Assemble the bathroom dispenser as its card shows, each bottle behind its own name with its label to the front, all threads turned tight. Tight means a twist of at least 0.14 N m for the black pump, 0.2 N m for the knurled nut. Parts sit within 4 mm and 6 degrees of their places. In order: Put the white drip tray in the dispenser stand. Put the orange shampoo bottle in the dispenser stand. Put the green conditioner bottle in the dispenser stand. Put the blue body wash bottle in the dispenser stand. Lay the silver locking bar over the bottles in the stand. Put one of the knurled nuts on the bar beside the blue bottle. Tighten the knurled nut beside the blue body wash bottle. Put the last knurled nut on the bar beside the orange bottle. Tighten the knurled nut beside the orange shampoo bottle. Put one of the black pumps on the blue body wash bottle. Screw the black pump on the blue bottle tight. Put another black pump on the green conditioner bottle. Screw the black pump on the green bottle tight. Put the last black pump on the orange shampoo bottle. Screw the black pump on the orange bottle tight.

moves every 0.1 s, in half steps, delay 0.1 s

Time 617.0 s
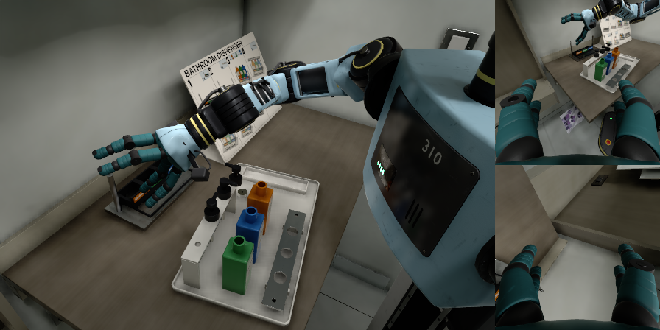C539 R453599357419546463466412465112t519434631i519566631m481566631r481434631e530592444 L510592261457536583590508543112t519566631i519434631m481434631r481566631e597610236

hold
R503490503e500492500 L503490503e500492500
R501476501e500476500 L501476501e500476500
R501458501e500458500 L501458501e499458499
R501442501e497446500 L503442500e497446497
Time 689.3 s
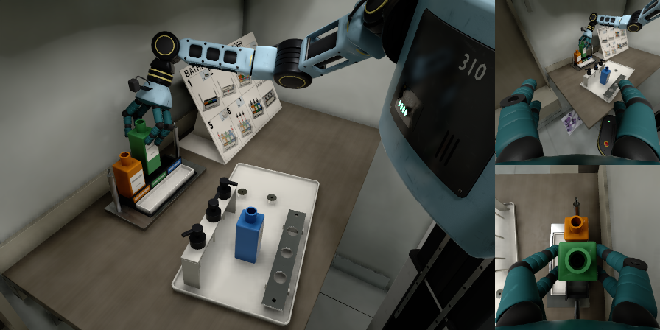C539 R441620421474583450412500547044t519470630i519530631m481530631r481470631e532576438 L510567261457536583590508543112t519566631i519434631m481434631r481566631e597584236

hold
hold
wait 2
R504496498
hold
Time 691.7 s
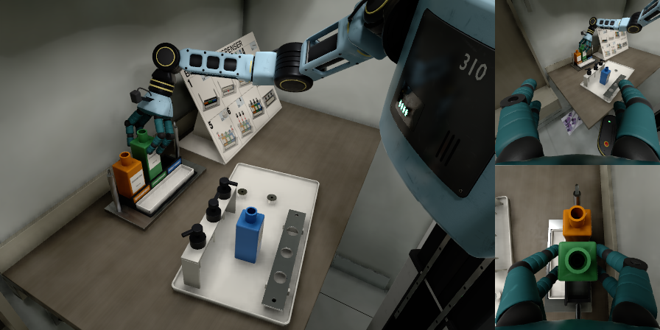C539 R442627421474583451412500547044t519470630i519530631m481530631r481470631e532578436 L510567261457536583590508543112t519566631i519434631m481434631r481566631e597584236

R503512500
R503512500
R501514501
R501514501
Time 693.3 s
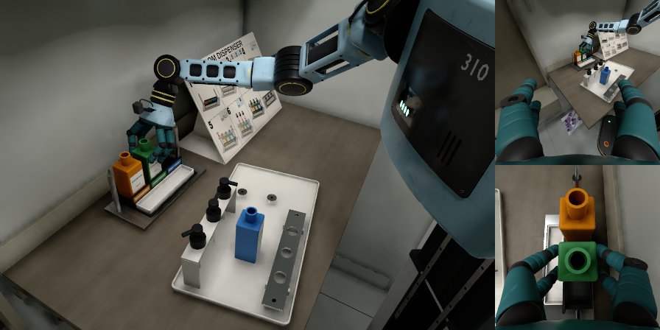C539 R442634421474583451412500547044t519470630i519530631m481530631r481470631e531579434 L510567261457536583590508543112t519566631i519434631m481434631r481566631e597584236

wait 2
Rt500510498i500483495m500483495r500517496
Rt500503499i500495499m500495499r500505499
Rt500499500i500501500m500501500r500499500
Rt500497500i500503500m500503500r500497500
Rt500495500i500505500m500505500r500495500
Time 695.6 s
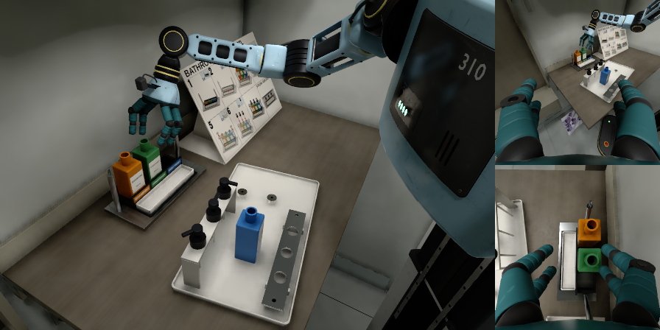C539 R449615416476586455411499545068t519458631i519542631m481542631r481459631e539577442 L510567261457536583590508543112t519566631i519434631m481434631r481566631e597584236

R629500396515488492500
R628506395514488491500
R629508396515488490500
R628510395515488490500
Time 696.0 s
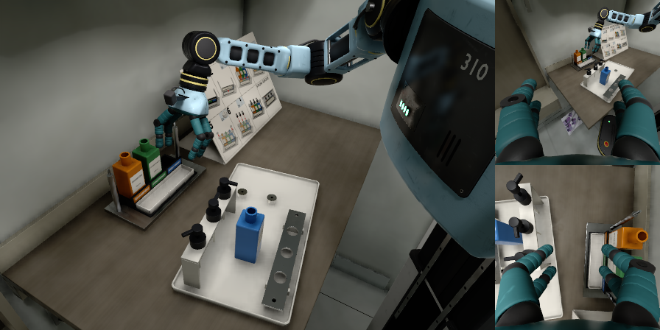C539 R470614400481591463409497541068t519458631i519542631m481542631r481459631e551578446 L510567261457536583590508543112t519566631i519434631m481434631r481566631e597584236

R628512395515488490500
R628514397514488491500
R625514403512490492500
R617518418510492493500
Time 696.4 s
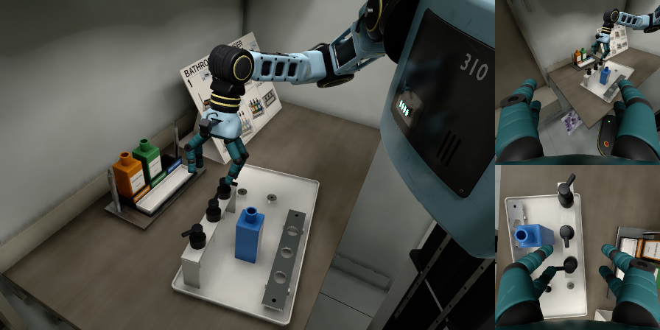C539 R490616384487595470406498535068t519458631i519542631m481542631r481459631e556579446 L510567261457536583590508543112t519566631i519434631m481434631r481566631e597584236

R601522435507494493500
R570528453504494496500
R541532470
R519526485
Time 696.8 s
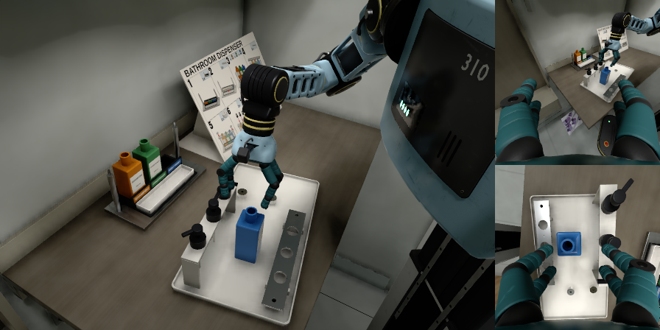C539 R507619372491596475405499531068t519458631i519542631m481542631r481459631e559583443 L510567260457536583590508543112t519566631i519434631m481434631r481566631e597584236

R508514494
hold
hold
hold
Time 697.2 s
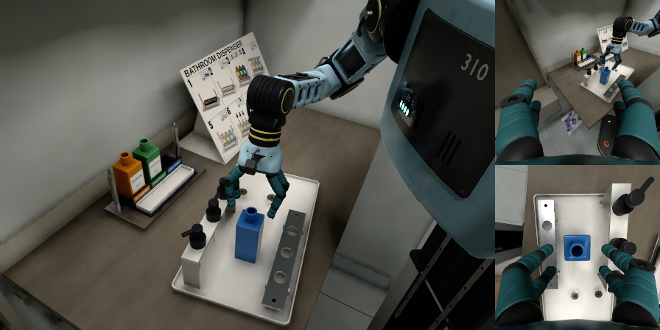C539 R509623370492597475405500530068t519458631i519542631m481542631r481459631e560584442 L510567261457536583590508543112t519566631i519434631m481434631r481566631e597584236

R501508499
R500518497
R498530493501500499500
R497538492
R497544489
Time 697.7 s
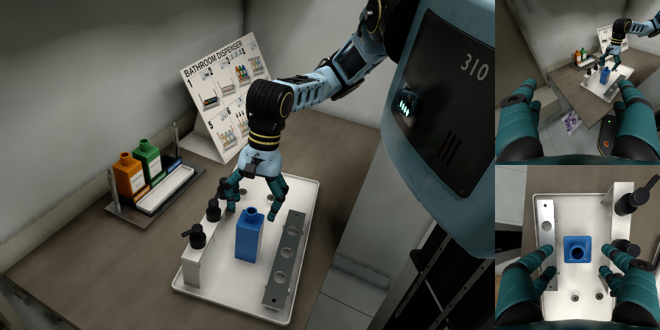C539 R509625369492597475405500530068t519458631i519542631m481542631r481459631e561584441 L510567261457536583590508543112t519566631i519434631m481434631r481566631e597584236

R498546490
R498540490
R501532493
R501520496
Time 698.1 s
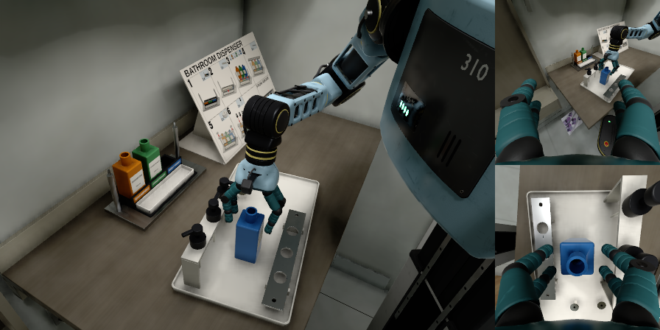C539 R508632367493597476405500530068t519458631i519542631m481542631r481459631e561587439 L510567260457536583590508543112t519566631i519434631m481434631r481566631e597584236

hold
hold
Rt500505500i500494500m500494500r500507500
Rt500512500i500488500m500488500r500513500
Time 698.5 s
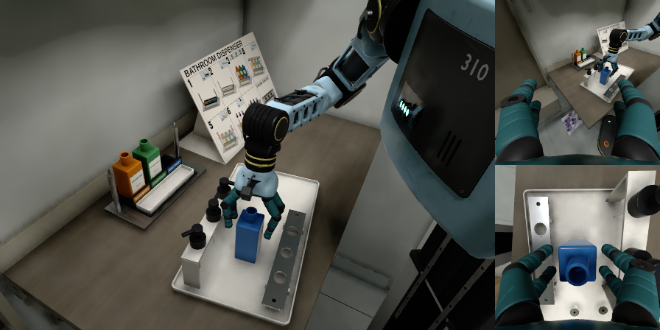C539 R508635367493597476405500530068t519458631i519542631m481542631r481459631e561587438 L510567260457536583590508543112t519566631i519434631m481434631r481566631e597584236

Ri500488500m500488500
Rt500511500i500489500m500489500r500510500
Rt500504499i500493499m500493499r500507499
Rt500509498i500485497m500484497r500516497
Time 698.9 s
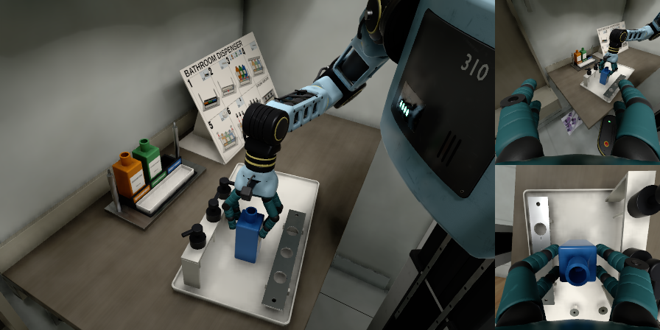C539 R508635367493597476405500530046t519469632i519532631m481532631r481469631e561587438 L510567260457536583590508543112t519566631i519434631m481434631r481566631e597584236

Rt500515496i500475493m500475493r500525493
Rt500516496i500475493m500475493r500525493
Rt500515496
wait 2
R500486500
R500468500
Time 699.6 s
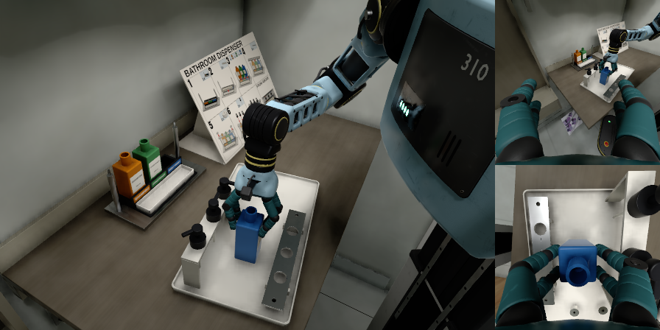C539 R508635367493597476405500530044t519470631i519531631m481531631r481470631e561587438 L510567260457536583590508543112t519566631i519434631m481434631r481566631e597584236

R494440497
R487416496500502500500
R470390491500504500500
R456370492500504500500e414498478
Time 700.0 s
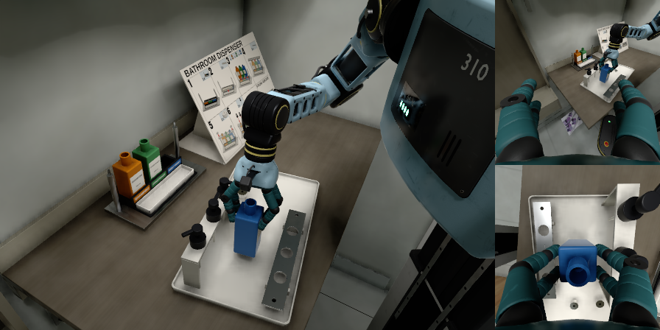C539 R507627366492597476405500530044t519470631i519531631m481531631r481470631e559587438 L510567261457536583590508543112t519566631i519434631m481434631r481566631e597584236

R449360505500506500500e391466503
R449360526500506500500e390424537
R443386564500508500500e425394569
R436416599499508499500e472396577
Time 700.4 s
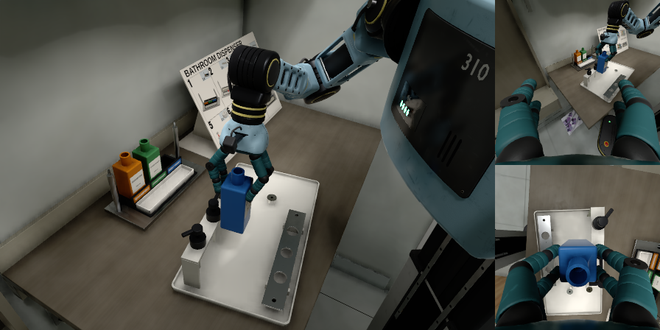C539 R499606366491597476406500533044t519470631i519531631m481531631r481470631e543583438 L510567260457536583590508543112t519566631i519434631m481434631r481566631e597584236

R427456623499508499500e514414573
R423484633499508499500
R420508636500508500500
R419522638501510501500
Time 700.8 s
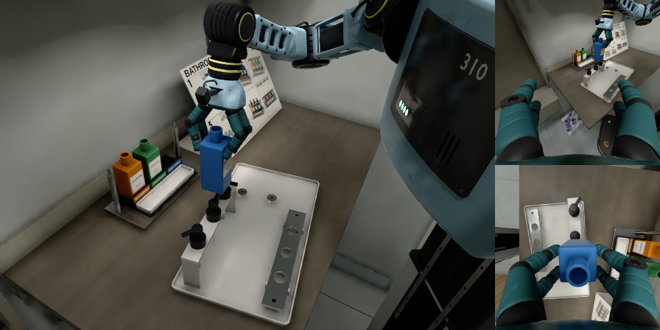C539 R488596384491597476407501537044t519470631i519531631m481531631r481470631e542568450 L510567261457536583590508543112t519566631i519434631m481434631r481566631e597584236

R419530638501510501500
R419534638501510501500
R422540637501508501500
R423544636503508503500
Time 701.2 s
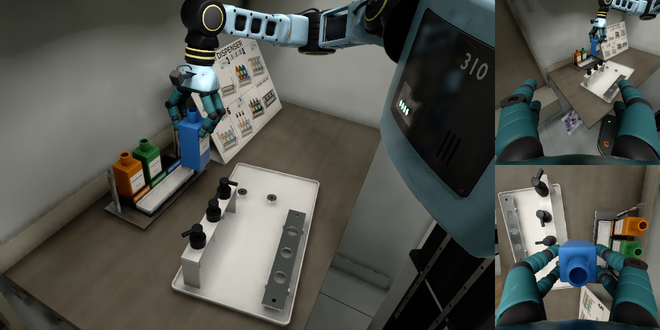C539 R474600406490597476409502542044t519470631i519531631m481531631r481470631e546563454 L510567261457536583590508543112t519566631i519434631m481434631r481566631e597584236

R419548629503508503500
R412552615
R416560588501506501500
R424564558
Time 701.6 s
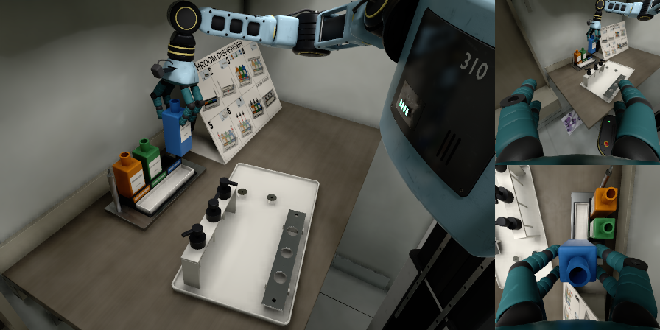C539 R460607427489596476411501545044t519470631i519531631m481531631r481470631e541564452 L510567261457536583590508543112t519566631i519434631m481434631r481566631e597584236

R447560530
R471550514504502501500
R489534503
hold
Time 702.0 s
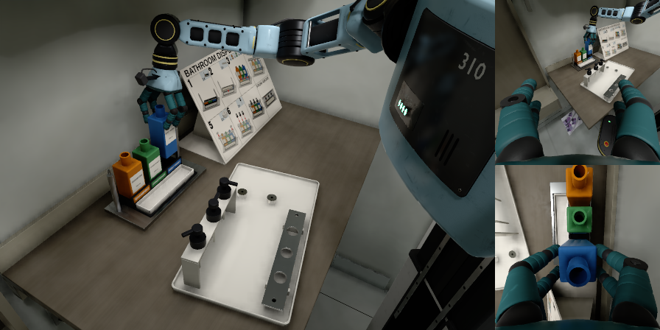C539 R450617435489596475412502547044t519470631i519531631m481531631r481470631e533567445 L510567261457536583590508543112t519566631i519434631m481434631r481566631e597584236

hold
R501502499501500501500
hold
hold
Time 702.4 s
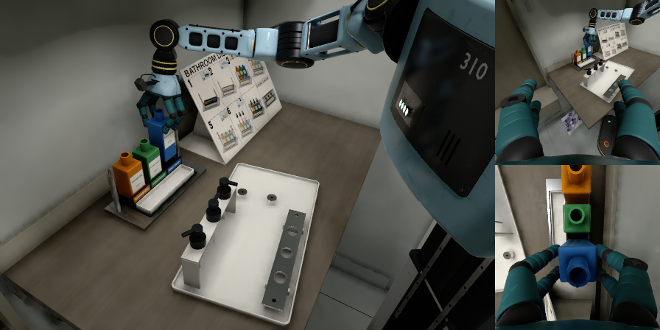C539 R449619435488597477412501547044t519470631i519531631m481531631r481470631e532568445 L510567261457536583590508543112t519566631i519434631m481434631r481566631e597584236

R503502500501500501500
R504506498503500503500
R504508498
R503510497
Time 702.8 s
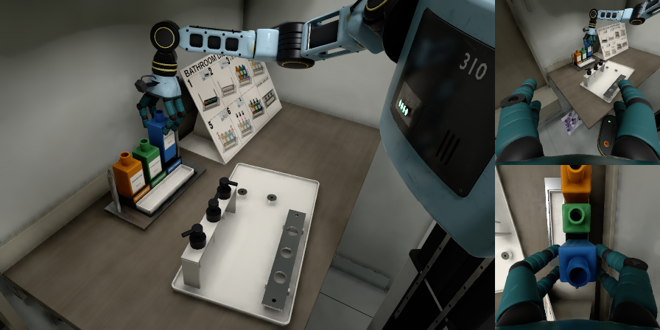C539 R449620435487597478412499547044t519470631i519531631m481531631r481470631e533568445 L510567261457536583590508543112t519566631i519434631m481434631r481566631e597584236

R501512499
R503514500
R503514500
R503512500
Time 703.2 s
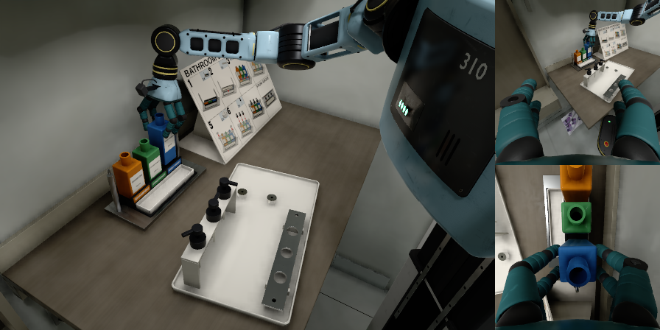C539 R449623435487597478412499547044t519470631i519531631m481531631r481470631e533569444 L510567261457536583590508543112t519566631i519434631m481434631r481566631e597584236

R503512500
R503512500
R503514500
R503514500
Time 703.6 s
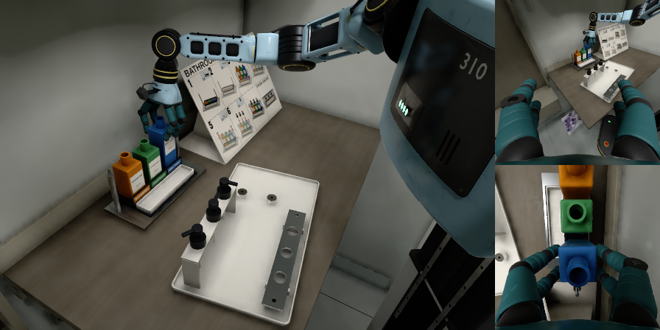C539 R449625435487597478412499547044t519470631i519531631m481531631r481470631e533569444 L510567261457536583590508543112t519566631i519434631m481434631r481566631e597584236

R503512500
R501512499
R501512499
R501512499
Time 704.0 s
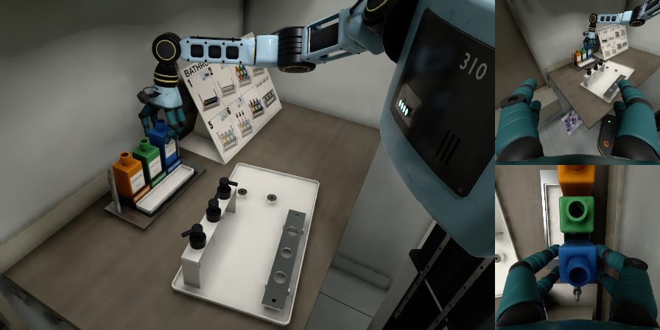C539 R449627435487597478412499547044t519470631i519531631m481531631r481470631e533570443 L510567261457536583590508543112t519566631i519434631m481434631r481566631e597584236

R501514499
R503514500
R503514500
R503512500
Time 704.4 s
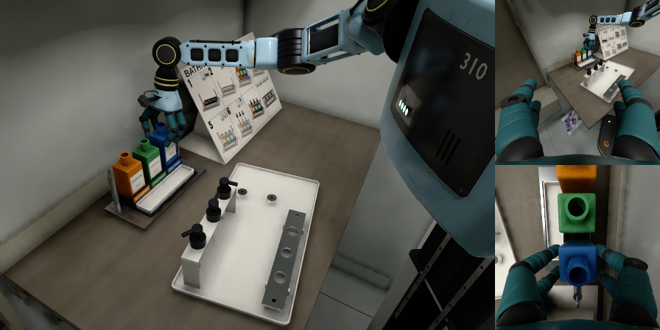C539 R449630435487597478412499547044t519470631i519531631m481531631r481470631e533571443 L510567261457536583590508543112t519566631i519434631m481434631r481566631e597584236

R500512500
R500512500
R501512499t500513497m500475492r500525492
R503512500
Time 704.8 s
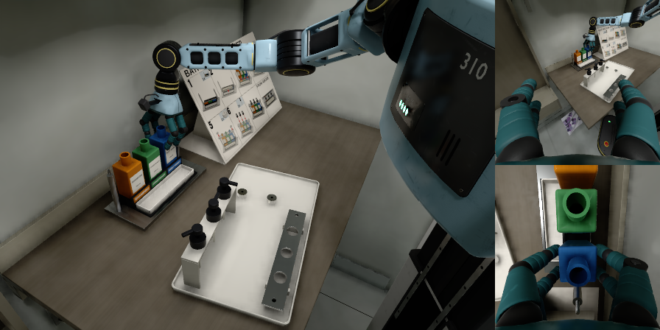C539 R449632435487597478412499547044t519470631i519531631m481531631r481470631e532571442 L510567261457536583590508543112t519566631i519434631m481434631r481566631e597584236

R503512500
R503498500
hold
hold
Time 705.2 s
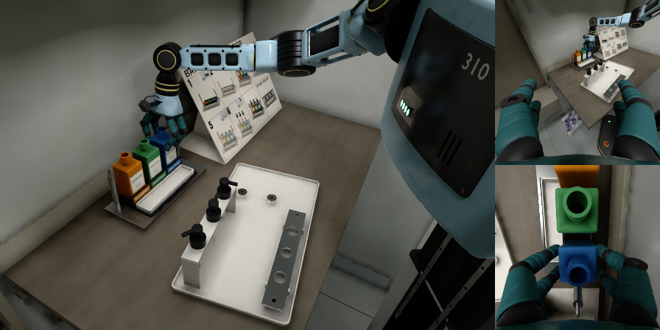C539 R449633435487597478412499547044t519470631i519531631m481531631r481471631e532572442 L510567260457536583590508543112t519566631i519434631m481434631r481566631e597584236

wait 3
Ri500476493m500476493r500524493
Rt500506499i500488498m500488498r500512498
Rt500499500i500501500m500501500r500499500
Rt500498500i500502500m500502500r500498500
Rt500496500i500504500m500504500r500496500
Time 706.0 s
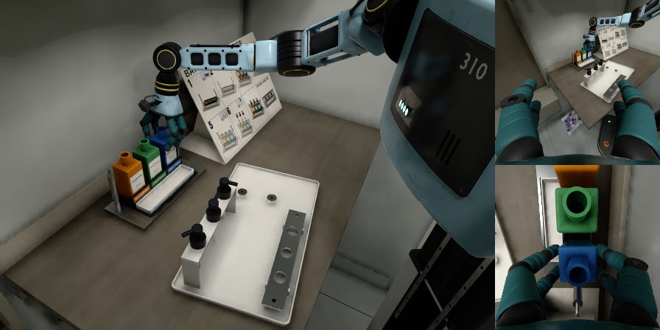C539 R449633435487597478412499547047t519469631i519532631m481532631r481469631e532572442 L510567261457536583590508543112t519566631i519434631m481434631r481566631e597584236

Rt500494500i500505500m500505500r500494500
Ri500505500m500505500
Ri500503500m500503500
Rt500499500i500501500m500501500
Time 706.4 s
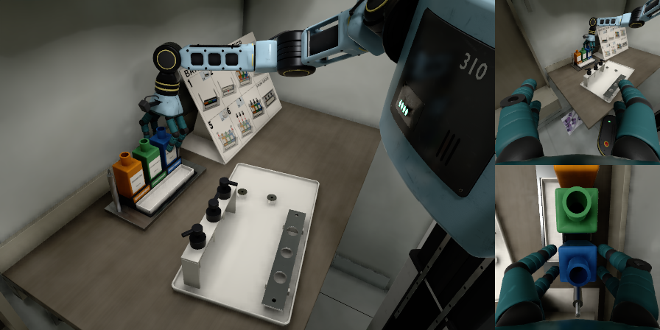C539 R449633435487597478412499547058t519463631i519537631m481537631r481463631e532572442 L510567261457536583590508543112t519566631i519434631m481434631r481566631e597584236

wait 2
R503486500
R503468500501500501500t500504500i500496500m500496500r500504500
R504442496506496508500t500505500i500493500m500493500r500507500
R507422487515490519500t500503500i500497500m500497500r500503500
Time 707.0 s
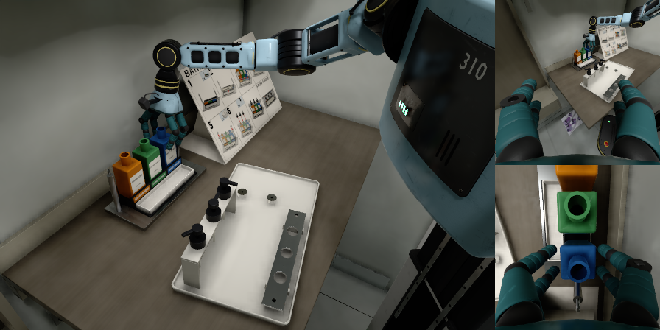C539 R449630435487597479412498547055t519465631i519536631m481536631r481464631e533571443 L510567261457536583590508543112t519566631i519434631m481434631r481566631e597584236

R518420457527480536500t500506500i500491499m500491499r500509499
R531430422537468548500t500500501i500501500m500501500r500499500
R544450394542456555500t500499500m500501500
R552468376543446556500
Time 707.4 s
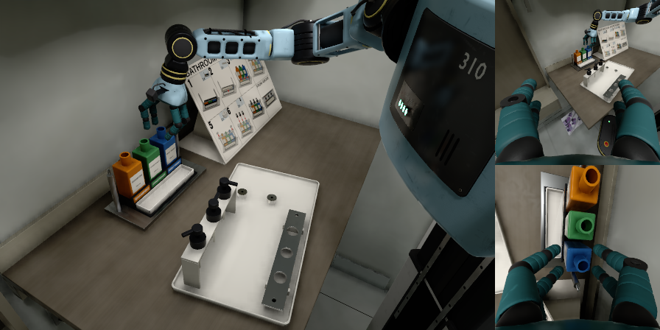C539 R451618428469595492410473534046t519468631i519531631m481531631r481469631e541568450 L510567261457536583590508543112t519566631i519434631m481434631r481566631e597584236

R553480369543440554500i500502500
R553488369544436549500
R552488373544432544500
R551488378545430539500
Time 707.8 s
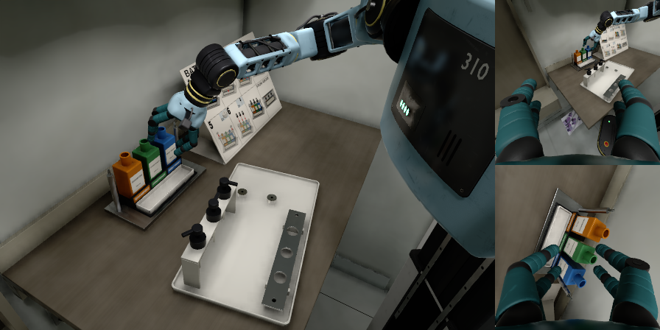C539 R459614408443582501418443494051t519467631i519533631m481533631r481467631e550565454 L510567261457536583590508543112t519566631i519434631m481434631r481566631e597584236

R546488382545428536500
R545488384547426532500
R547490385545424528500
R550492388546424524500
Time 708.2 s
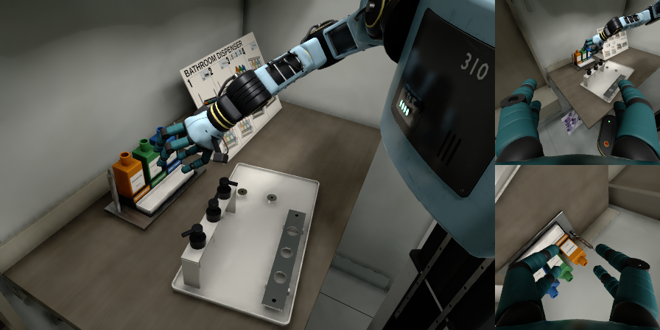C539 R466612388428570495442437448051t519467631i519534631m481533631r481467631e552569452 L510567261457536583590508543112t519566631i519434631m481434631r481566631e597584236

R554498392546422521500
R558502396547422517500
R563512400547420514500
R567520404548420509500
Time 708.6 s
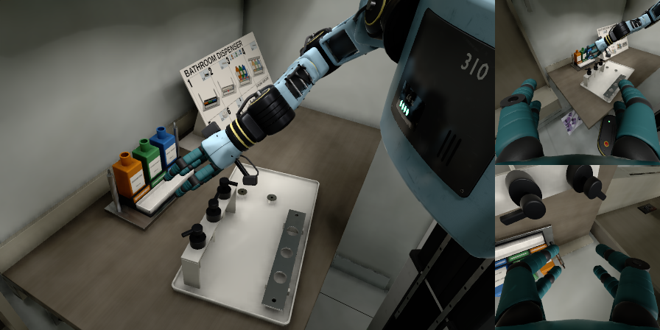C539 R475612370426565481480451415051t519467631i519534631m481533631r481467631e550573449 L510567261457536583590508543112t519566631i519434631m481434631r481566631e597584236

R573534415548420504500
R576544426550422500500
R583556449552424497500
R591560470555424494500
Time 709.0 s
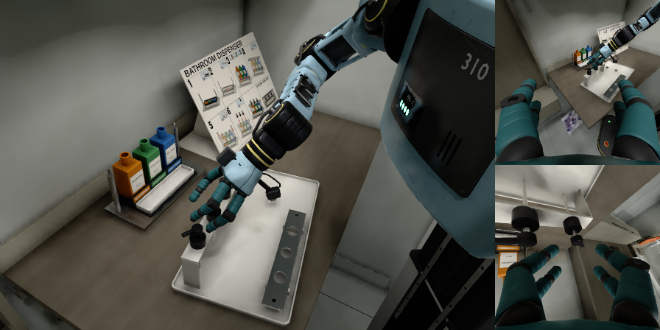C539 R486618356436570469522477405051t519467631i519534631m481533631r481467631e547576446 L510567260457536583590508543112t519566631i519434631m481434631r481566631e597584236

R596560494556426489500
R602556510556426484500
R604552523556428478500
R607548531556430472500
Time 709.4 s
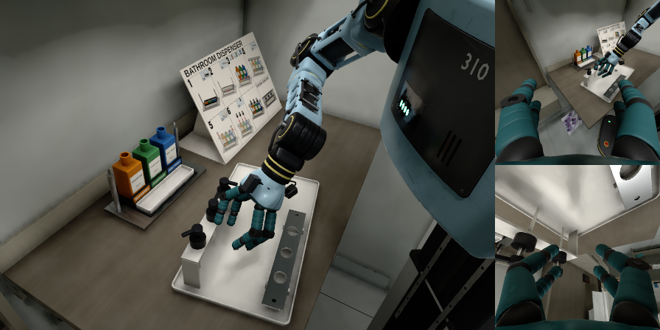C539 R502628354453583469559504419051t519467631i519534631m481533631r481467631e544575445 L510567260457536583590508543112t519566631i519434631m481434631r481566631e597584236

R606548536554432465500
R603548536551436460500
R592550533547444459500
R579550530541454459500
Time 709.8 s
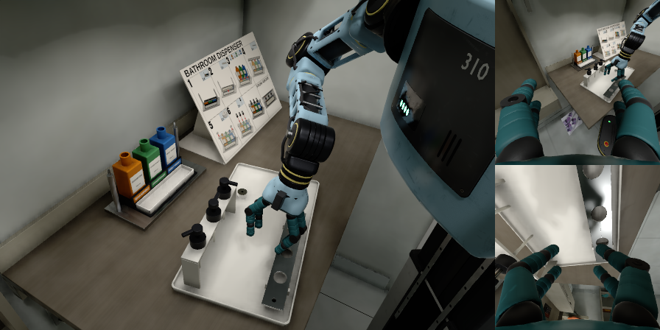C539 R520636360478596483586510450051t519467631i519534631m481533631r481467631e542575445 L510567261457536583590508543112t519566631i519434631m481434631r481566631e597584236

R556546522531466466500
R536540514524476474500
R519528509
hold
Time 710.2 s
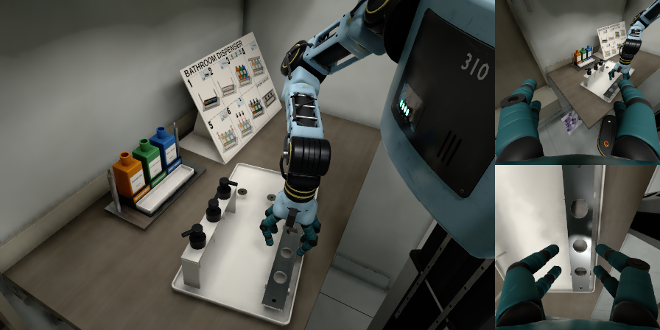C539 R529644363498600498595501469051t519467631i519534631m481533631r481467631e538578440 L510567260457536583590508543112t519566631i519434631m481434631r481566631e597584236

hold
R501500501501500499500
hold
hold
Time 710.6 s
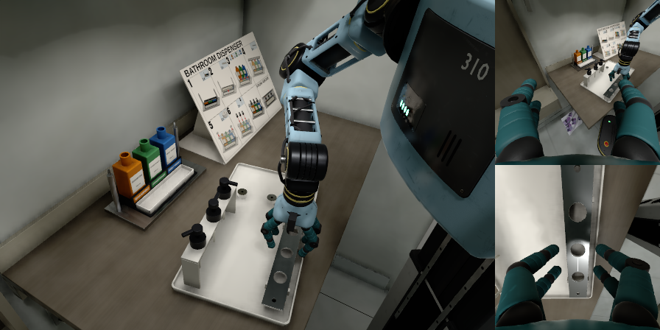C539 R529645364500600500595500470051t519467631i519534631m481533631r481467631e537579439 L510567260457536583590508543112t519566631i519434631m481434631r481566631e597584236

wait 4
R501502501
hold
hold
hold
